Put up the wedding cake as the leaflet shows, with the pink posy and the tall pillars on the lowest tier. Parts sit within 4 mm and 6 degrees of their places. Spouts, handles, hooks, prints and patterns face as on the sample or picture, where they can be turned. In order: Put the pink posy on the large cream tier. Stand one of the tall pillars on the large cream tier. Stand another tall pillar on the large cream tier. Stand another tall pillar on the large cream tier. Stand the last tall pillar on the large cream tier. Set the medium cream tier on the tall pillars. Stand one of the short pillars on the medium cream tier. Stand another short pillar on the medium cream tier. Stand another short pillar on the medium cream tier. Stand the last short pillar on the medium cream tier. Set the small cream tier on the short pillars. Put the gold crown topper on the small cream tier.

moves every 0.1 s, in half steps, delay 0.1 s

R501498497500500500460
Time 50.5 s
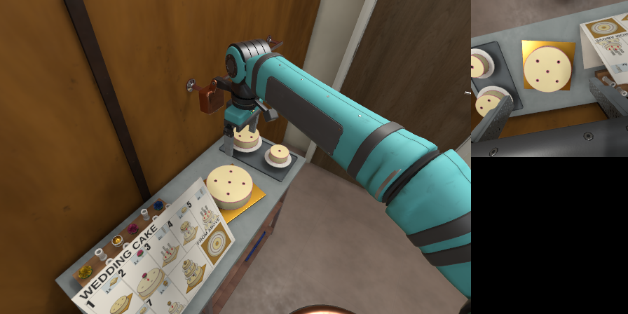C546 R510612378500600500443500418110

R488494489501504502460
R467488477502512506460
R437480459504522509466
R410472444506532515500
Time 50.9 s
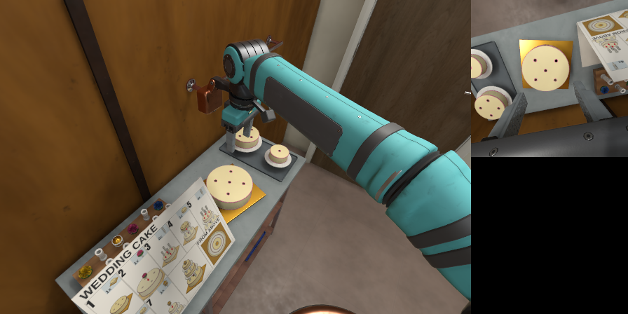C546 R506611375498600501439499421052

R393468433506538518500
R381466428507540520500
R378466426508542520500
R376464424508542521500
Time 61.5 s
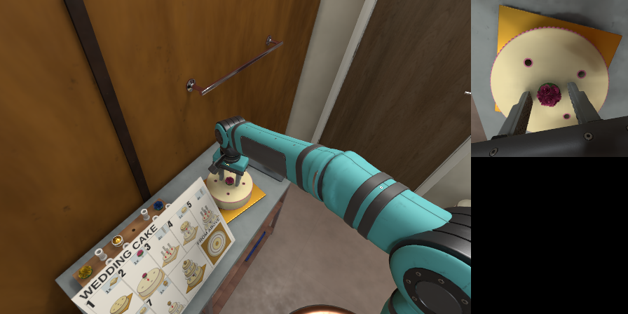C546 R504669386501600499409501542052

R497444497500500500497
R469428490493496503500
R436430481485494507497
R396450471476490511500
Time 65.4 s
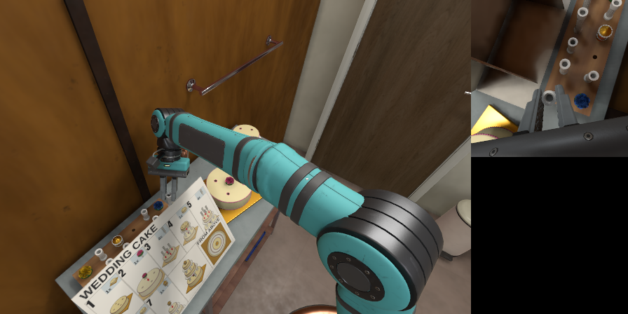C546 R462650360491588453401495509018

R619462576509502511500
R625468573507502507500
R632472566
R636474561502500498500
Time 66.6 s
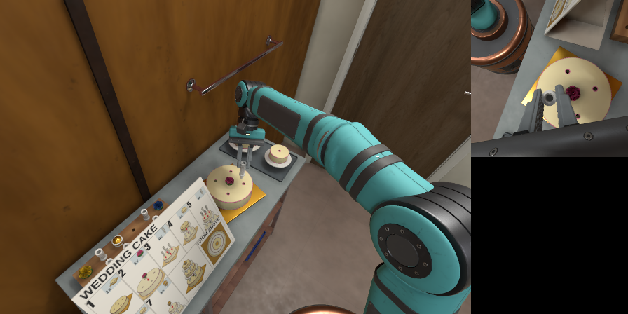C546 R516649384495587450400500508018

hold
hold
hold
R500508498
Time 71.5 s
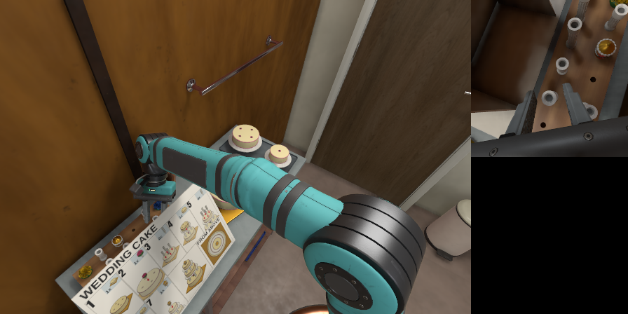C546 R447667343496586450400500508039

R502500498502500500477
hold
hold
R500498498500500500500
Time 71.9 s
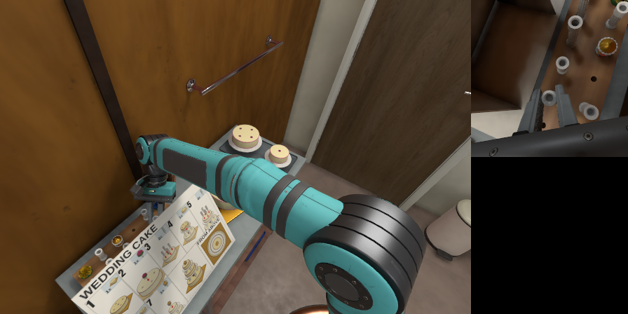C546 R447667343496587450400500508019

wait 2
R502474500500500500495
R502450500
R502426498
R502414502500502502500
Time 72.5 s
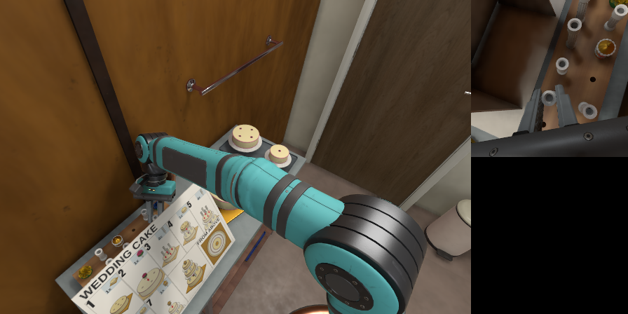C546 R447663343496587450400500508018

R514414521503506506500
R529420549507512513500
R551442579512520521500
R566462600515526524500
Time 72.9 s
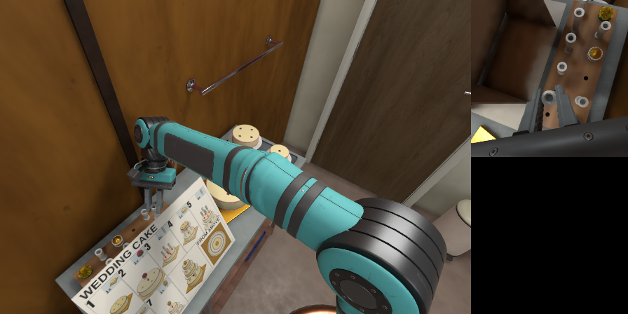C546 R450650348491587452401496512018

R579480613516528524500
R586490616514526520500
R594492611510524514500
R600492608506522509500
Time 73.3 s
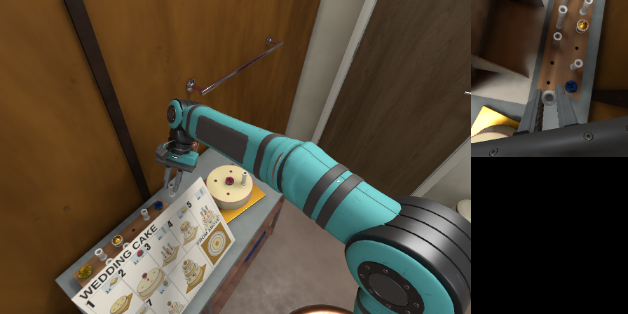C546 R462647365473588462405482525018

R607492603501520504500
R611492597497518497500
R617494591492514490500
R620494583488512486500
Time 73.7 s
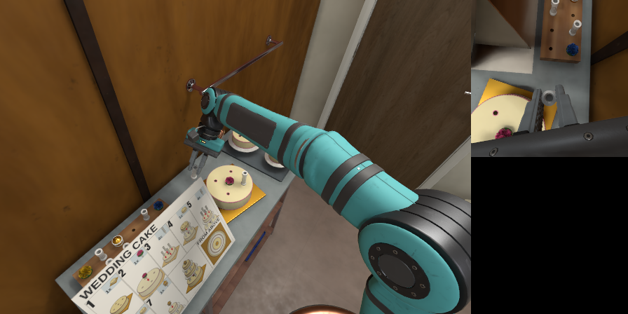C546 R479646382468588465409480536018

R625496575482508479500
R623500568480506476500
R599516551481502478500
R567530532486500485500
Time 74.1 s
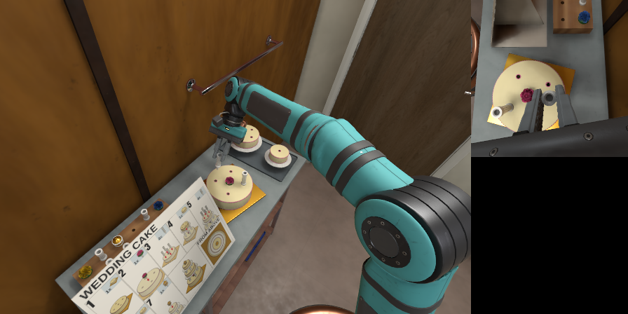C546 R498646395474587459409493542018

R536530514
hold
hold
hold
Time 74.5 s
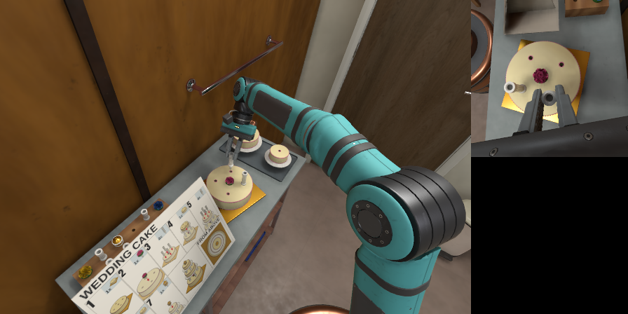C546 R504650398479586454409500542018

hold
R499508498502500499500
R499516498501500497500
R499524498
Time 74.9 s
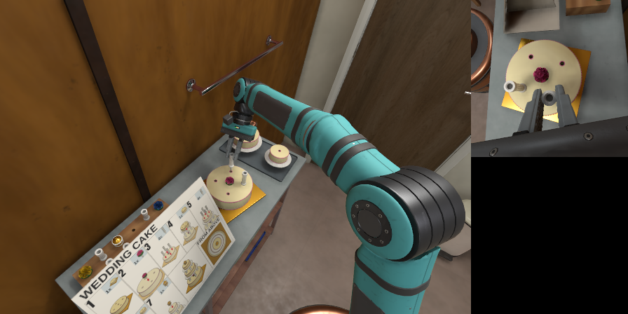C546 R504652398479587455409500542018

R501528497
R501532497
R501536497
R501528497
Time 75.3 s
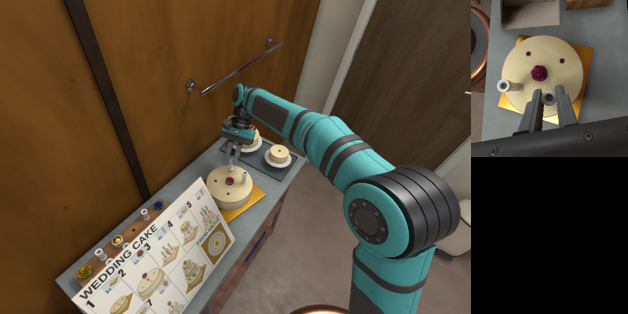C546 R504657398480587455409501542018

hold
hold
hold
R501498497500500500521
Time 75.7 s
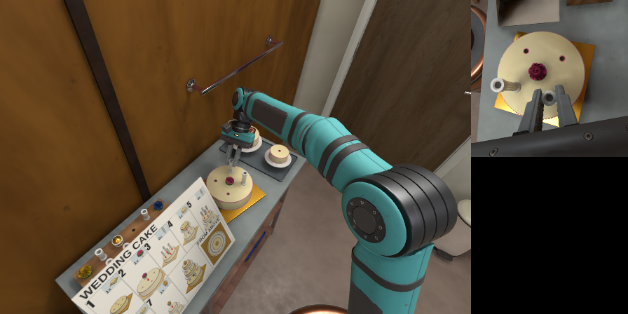C546 R504659398480587455409501542018

hold
hold
hold
R501492497
R499470498
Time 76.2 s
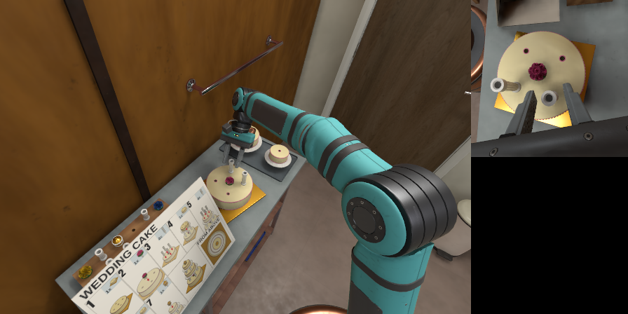C546 R504659398480587455409501542039

R496444495503502501500
R474424479507504501500
R447418459511506504500
R418428438516510505500
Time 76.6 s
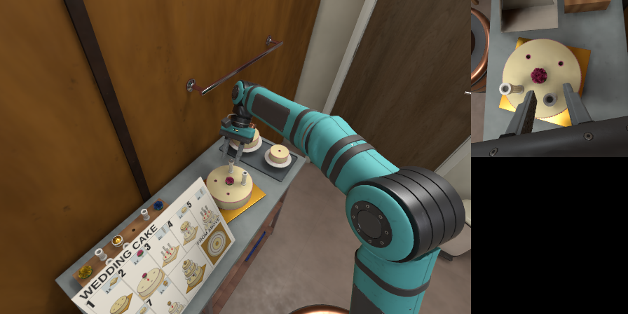C546 R501650396479588457410499543039

R399440423520512508500
R388454414522512509500
R384462408522508506500
R385472404519504505500
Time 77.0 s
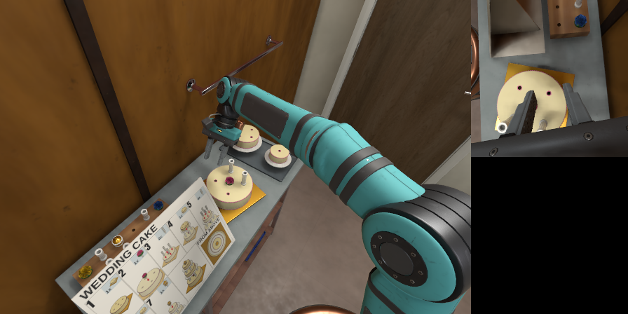C546 R484642383473591469413491548039

R385480400516498504500
R389490395514492504500
R392498391510484501500
R397508387508478498500
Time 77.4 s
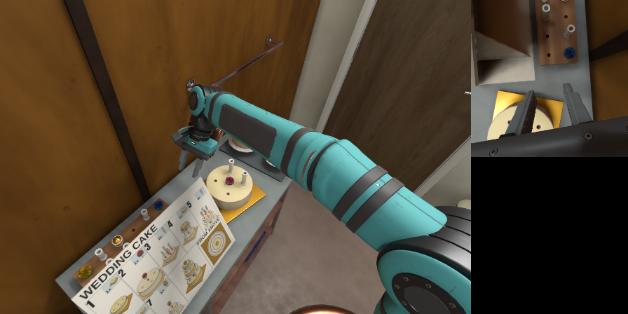C546 R466640367473593476411486544039

R400518385504472494500
R407528383500466491500
R411534382498460490500
R415540380496456489500
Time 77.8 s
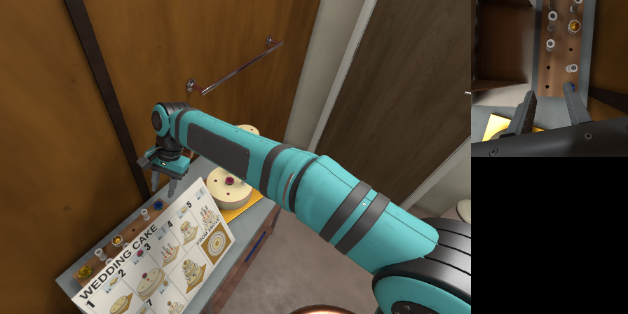C546 R449645347483595472404490525039

R417544379496454487500
R420546381495454487500
R423546385494454487500
R440546408495464490500
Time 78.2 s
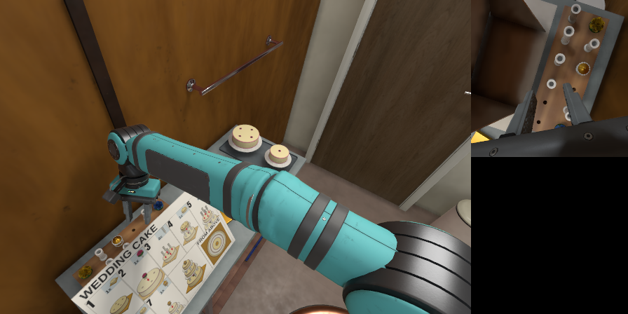C546 R436652328498595468400498500039

R457544434496474492500
R476532464
R491518484498492498500
hold
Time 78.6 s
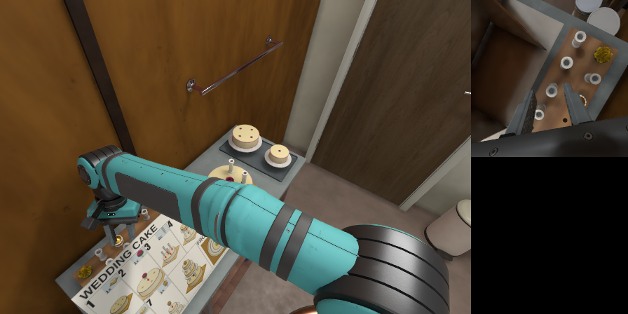C546 R432657322503594466400501491039

hold
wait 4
R502496502
hold
hold
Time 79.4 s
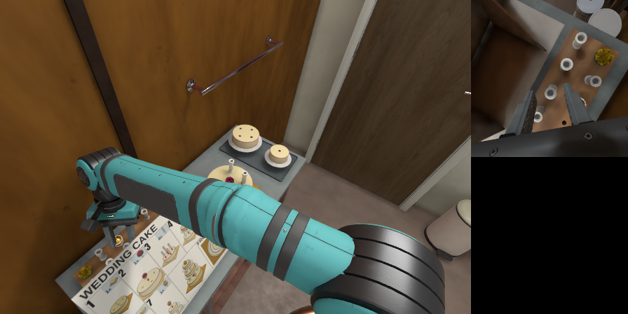C546 R432658322504594466400501490039

hold
hold
R504520498
R504542498
R504556498
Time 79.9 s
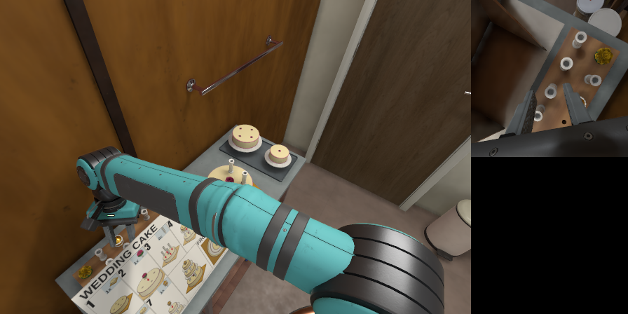C546 R432660322504594466400501490039

R502552498
R502534498
hold
hold
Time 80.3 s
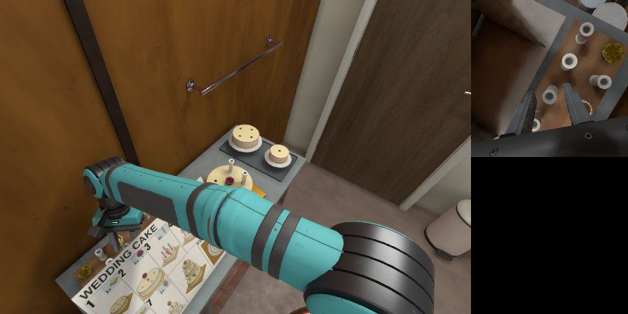C546 R432667322504594466400501490039

R502500500500500500477
hold
hold
hold
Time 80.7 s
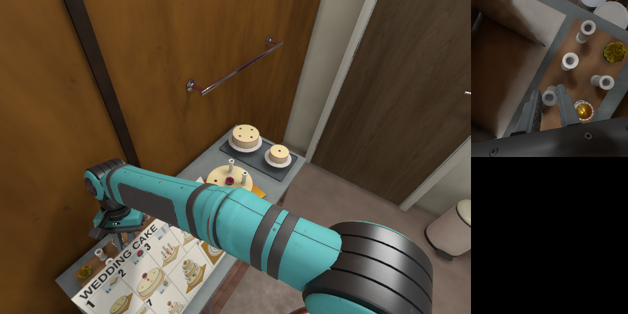C546 R432667322504594466400501490018

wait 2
R502476498500500502495
R502454498
R502430498
R504418502
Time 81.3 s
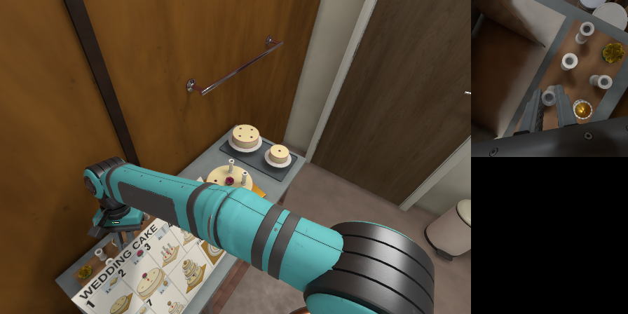C546 R432662322503594466400500490017

R519412518504502502500
R537412537506506502500
R560414557510508505500
R575416571512508507500
